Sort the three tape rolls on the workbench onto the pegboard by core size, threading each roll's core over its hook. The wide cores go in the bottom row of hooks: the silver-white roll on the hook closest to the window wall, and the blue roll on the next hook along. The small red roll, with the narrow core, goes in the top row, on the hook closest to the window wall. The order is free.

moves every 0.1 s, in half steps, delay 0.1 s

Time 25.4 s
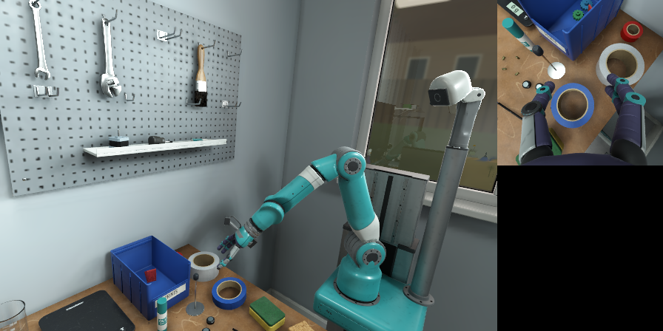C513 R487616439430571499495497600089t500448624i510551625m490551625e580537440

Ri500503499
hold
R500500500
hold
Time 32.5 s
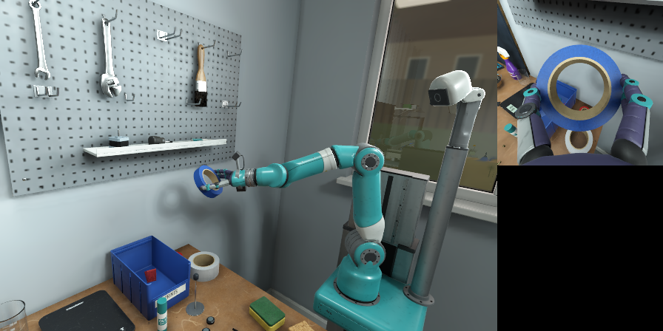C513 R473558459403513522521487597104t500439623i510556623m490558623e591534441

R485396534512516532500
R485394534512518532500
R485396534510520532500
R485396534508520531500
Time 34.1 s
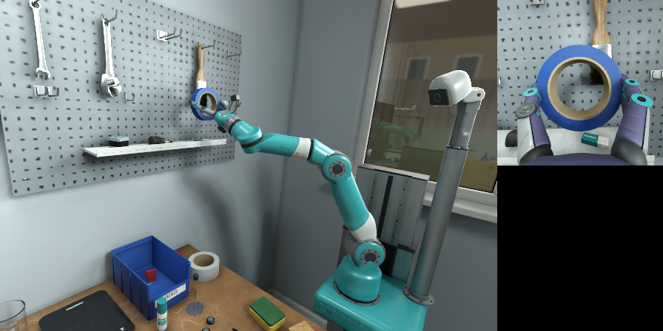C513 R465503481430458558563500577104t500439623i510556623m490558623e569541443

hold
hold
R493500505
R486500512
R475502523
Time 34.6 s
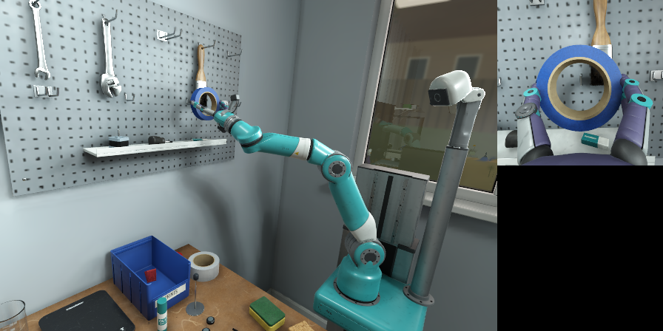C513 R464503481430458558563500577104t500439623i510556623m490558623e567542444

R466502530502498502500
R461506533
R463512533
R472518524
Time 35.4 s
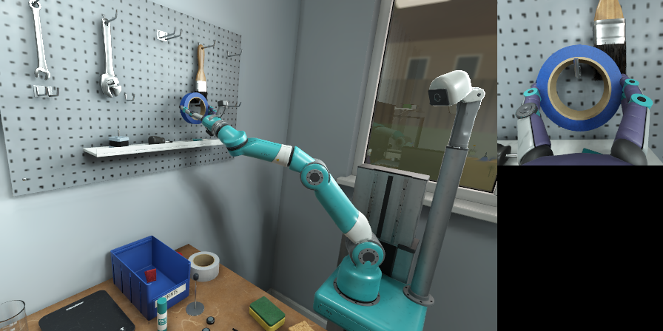C513 R453509491429457556562500578104t500438623i510556623m490558623e556550448

R498516500
R500508500
R500504500
hold
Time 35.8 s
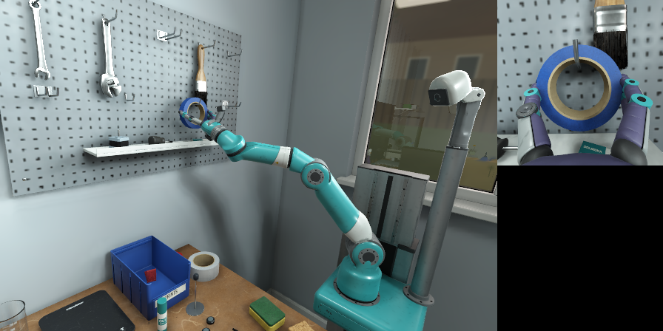C513 R453512491429457556562500578104t500438623i510556623m490558623e557550448

hold
R502500498t500519505i500483503m500483504
R505500497t500506502i500494501m500494501
Rt500499500i500501500m500501500
Rt500498499i500502500m500502500
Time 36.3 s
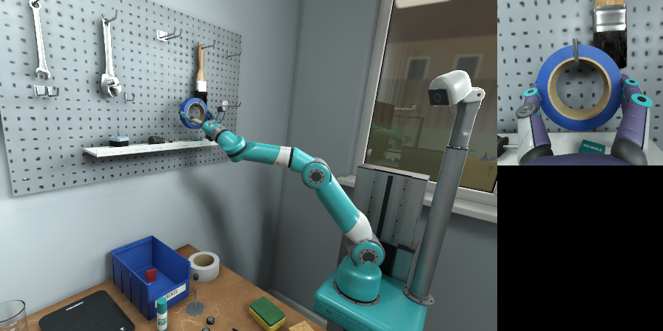C513 R454512491429457556562500578106t500437622i510557623m490558623e557549448

Rt500497499i500503501m500503501
Rt500497498i500504500m500504500
Rt500487492i500513494m500513493
Rt500490494m500511494
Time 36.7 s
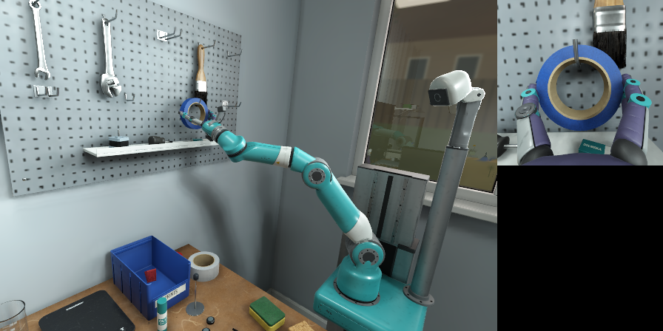C513 R454512491429457556562500578106t500433621i510562623m490563623e557549448

Rt500494497
Ri500505497
Rt500501500m500501499
hold
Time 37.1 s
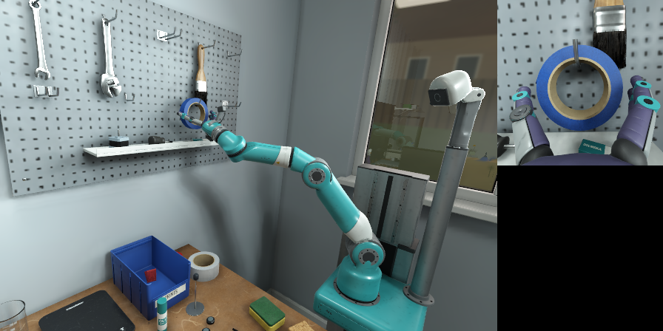C513 R454512491429457556562500578106t500426616i510573617m490573617e557549448

hold
R505500495
R512500489
R523500479
R532502470t500499499i500501499m500501499
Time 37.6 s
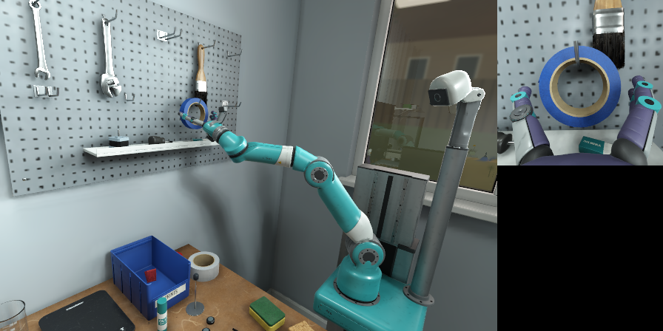C513 R456512489429457556562500578106t500426616i510573617m490573617e561547447

R541510463499496496500
R548518460499492492500
R546532460500488486500
R539546463499484480500
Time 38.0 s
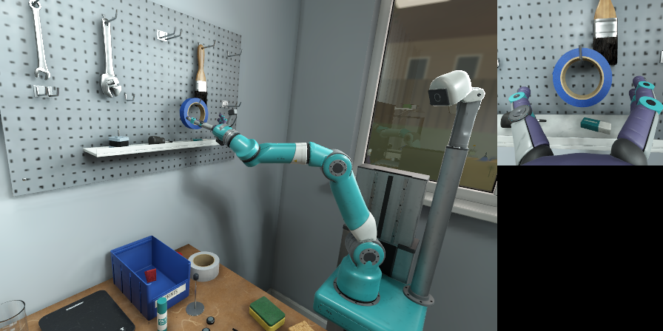C513 R466517480424461552558497582106t500425615i510574616m490574616e574539444

R528562470495480475500
R522572475492478471500
R513582480490480468500
R506590483490482466500
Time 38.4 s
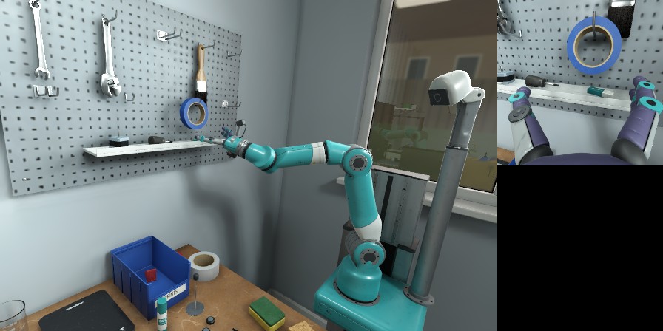C513 R470532474411480541544491590106t500425615i510574616m490574616e585535443

R500594484488482466500
R498598488487482464500
R495598489487486464500
R493598491487488464500
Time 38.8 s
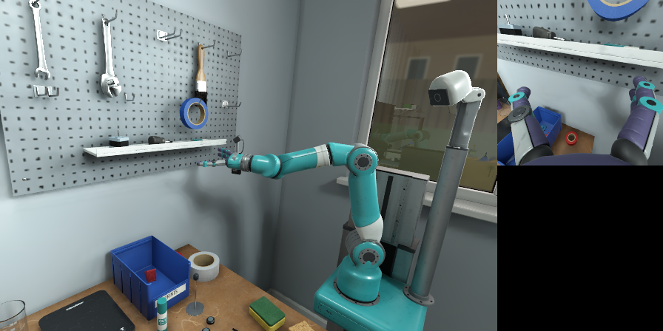C513 R470553471405507531530490595106t500425615i510574616m490574616e587535443

R491598493485488464500
R491600495485490464500
R493598495485492464500
R491598495485494464500
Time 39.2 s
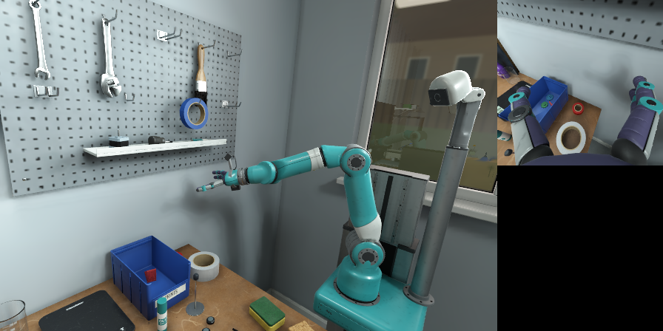C513 R468575469409534522521493598106t500425615i510574616m490574616e582536445

R493598495485494464500
R493598495485496464500
R495598495487498462500
R497598494489500462500
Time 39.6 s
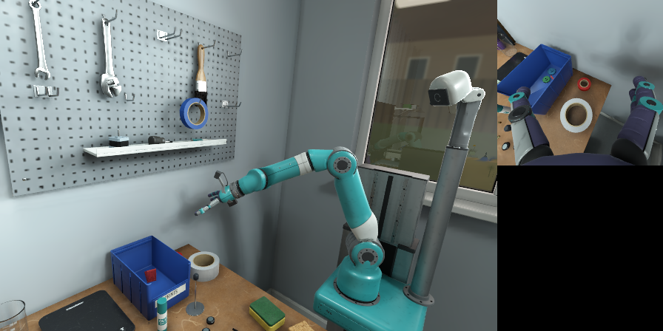C513 R467597468421559514516499599106t500425615i510574616m490574616e572540447

R499596490489500462500
R502594488491500462500
R502592486493500465500
R504588486494500467500
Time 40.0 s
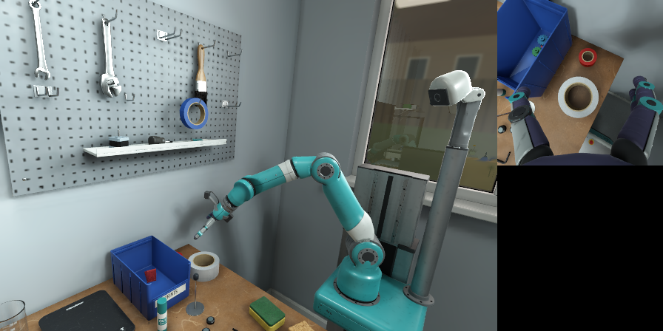C513 R467618466440579509517501599106t500425615i510574616m490574616e561547449

R506578489496500473500
R505566491498500482500
R503546492499500490500
R501530496499500494500
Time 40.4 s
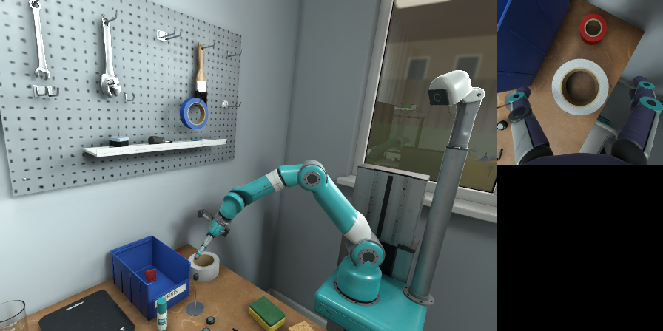C513 R469632463452588508517500599106t500425615i510574616m490574616e554552449

R500516498
R500508500
hold
hold
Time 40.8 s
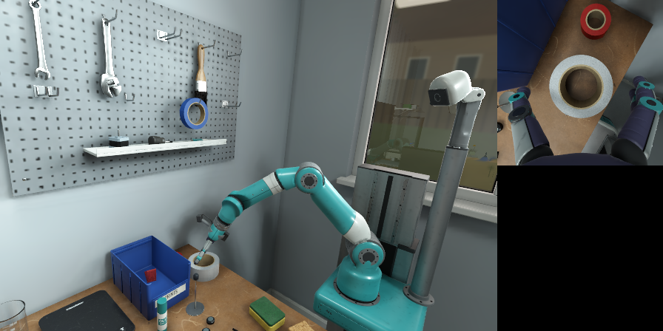C513 R469634463454588508517500599106t500425615i510574616m490574616e552554449

hold
R502510500
R502522500
R502534500
R502540500
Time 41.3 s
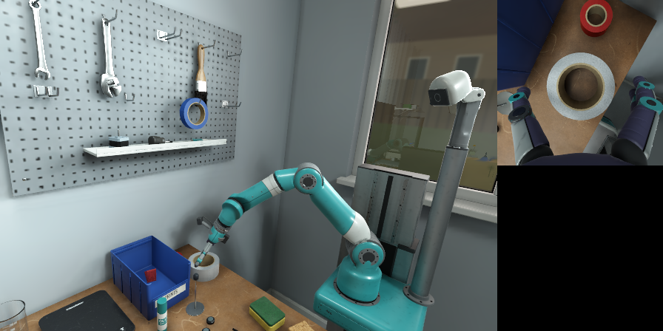C513 R469639463454588508517500599106t500425615i510574616m490574616e551555449

R502538500
R502532500
R502518500
R502508500
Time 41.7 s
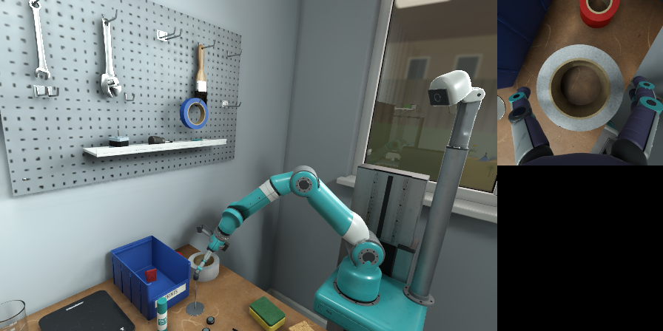C513 R469645463454588508517500599106t500425615i510574616m490574616e549557450

R500502500
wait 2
R500500500
Rt500502502i500497502m500497502
Rt500510507i500489507m500489507
hold
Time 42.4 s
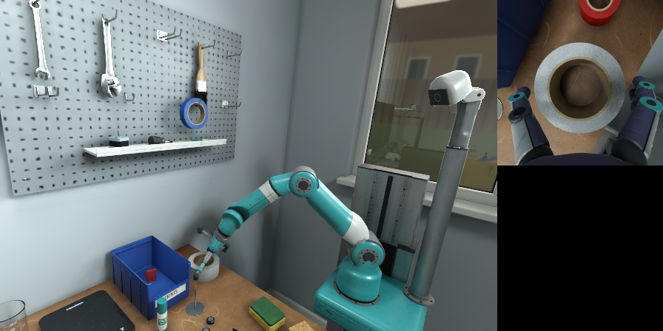C513 R469646463454588508517500599106t500426616i510573617m490573617e549557450

Rt500512505i500489505m500489505
Rt500509502i500496501m500496501
Rt500505502i500498501m500497501
Rt500512504i500490503m500491503
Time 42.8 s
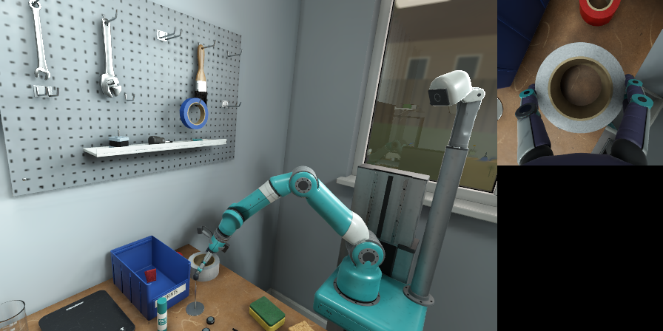C513 R469646463454588508517500599106t500437621i510564622m490563622e549557450

Rt500522506i500481506m500482506
Rt500523505i500480505m500481505
Rt500529505i500475505m500476505
Rm500476505
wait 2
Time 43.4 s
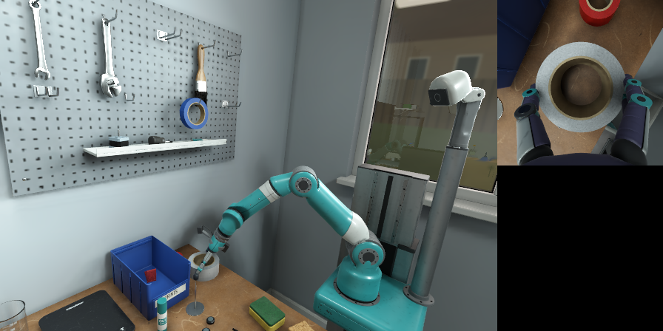C513 R470645463454588508517500599106t500438622i510561623m490561623e549557450

R500494500
R500484500
R500468502502500502500
R502452502501500504500
R503432505501502506500
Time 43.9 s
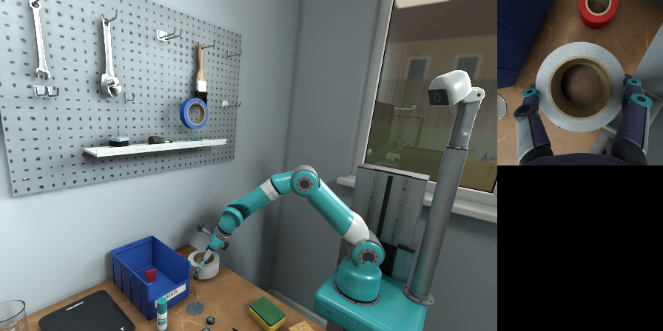C513 R470640464452588508517500599106t500438622i510561623m490561623e551555449

R507416509503502510500
R514406514504502517500
R520400519505504523500
R523394521506504527500
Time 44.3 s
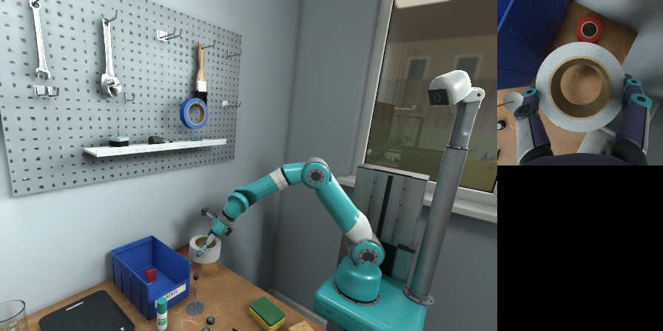C513 R471623466445583511518500598106t500438622i510561623m490561623e563545448

R527394522506504527500
R531396522506506529500
R533396523508506531500
R535398523510508532500
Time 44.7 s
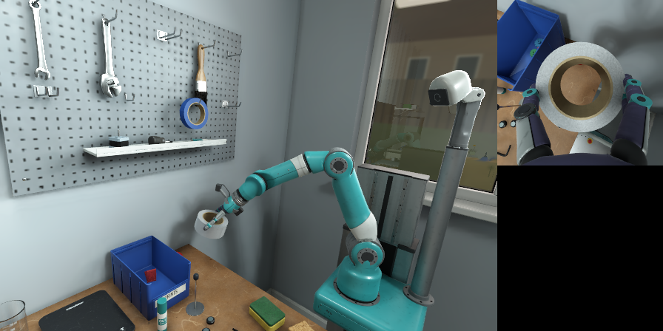C513 R477600471429568517522500598106t500438622i510561623m490561623e579537446

R537398523510508532500
R539400526510508532500
R539400527510508532500
R538400529510510532500
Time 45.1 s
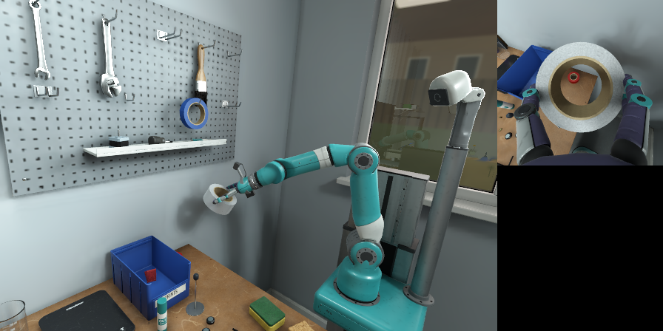C513 R485578476416548525528499596106t500438622i510561623m490561623e595533443

R536402531512512534500
R536402533512512534500
R534402535512512534500
R531402539514512532500
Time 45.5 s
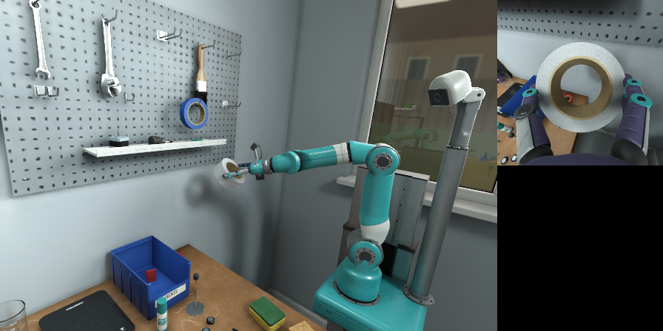C513 R493556483410524535536499593106t500438622i510561623m490561623e606533439

R529402542514514532500
R524402546516514532500
R520402549516514532500
R517404553516516530500
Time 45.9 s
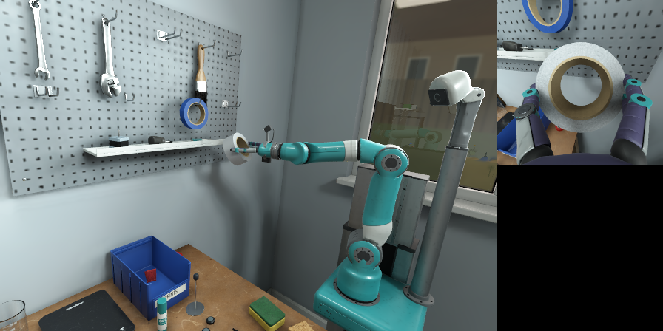C513 R498535492411498545545499589106t500438622i510561623m490561623e608533438

R514408556516516530500
R510412562516516528500
R507420564517516526500
R504432559515516524500
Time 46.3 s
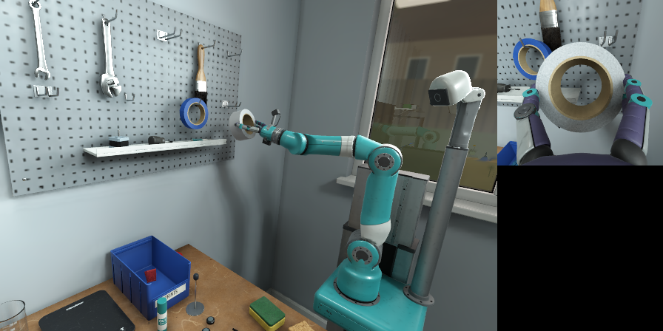C513 R501515505419475553555500584106t500438622i510561623m490561623e602533441

R503446551513514520500
R503462537510510514500
R503476525507508509500
R502486512505504507500
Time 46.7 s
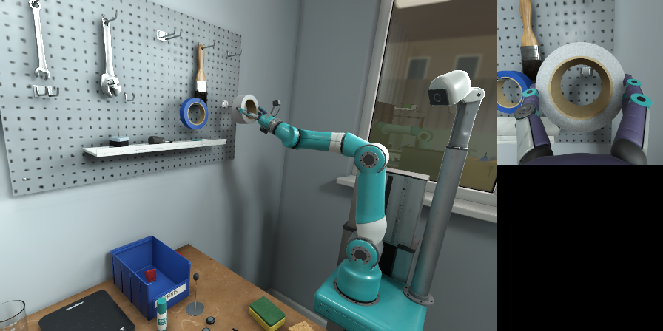C513 R502504515429460557563500578106t500438622i510561623m490561623e596534445

R499494506
hold
hold
R500500500
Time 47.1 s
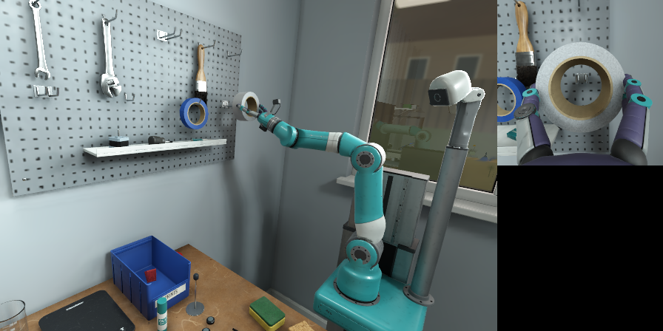C513 R502503516430458557563500578106t500438622i510561623m490561623e595534446

hold
R500500502
R491500507
R480500515
R468500528
R459500537
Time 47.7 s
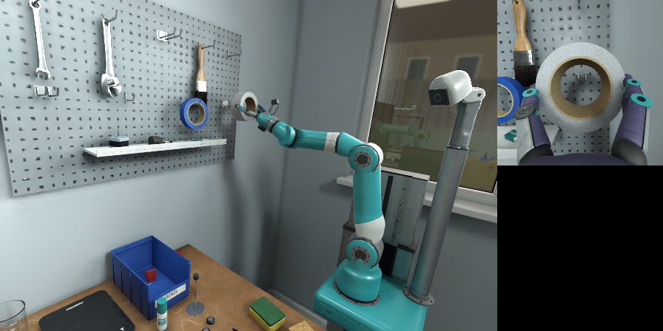C513 R499503518429458557563500578106t500438622i510561623m490561623e591535449

R454502540502500502500
R454506540t500528505i500475505
R461512533
R470518524
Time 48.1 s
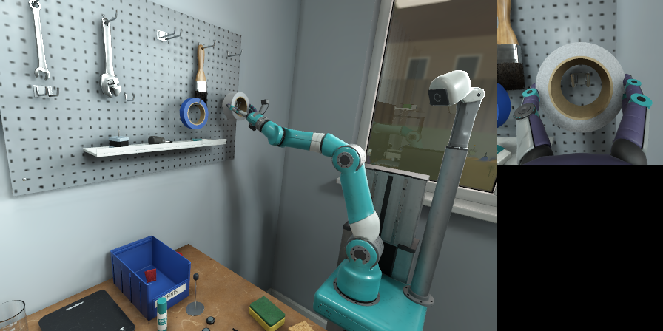C513 R489504527430457557563500578106t500438622i510561623m490561623e581538457

R482526514
R491528507
R498526502
R500520500
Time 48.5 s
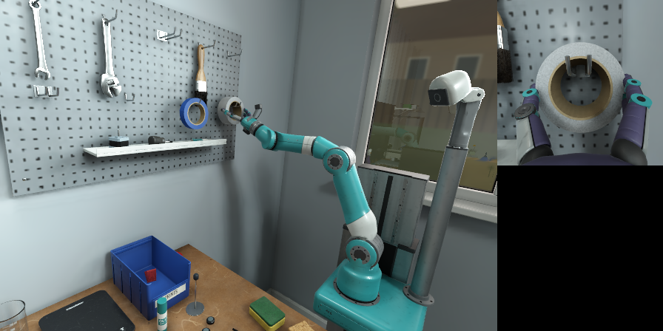C513 R486510530430457557563500578106t500438622i510561623m490561623e578540459

R500510500
R498504502
hold
R500500500
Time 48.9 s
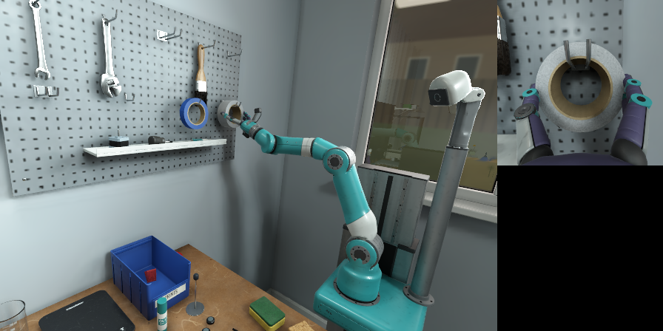C513 R485512530430457557563500578106t500438622i510561623m490561623e578540459

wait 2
R502502498t500521505i500481505m500483505
R505502497t500507502i500494502m500494502
Rt500499500i500501500m500501500
Rt500498500i500502500m500502500
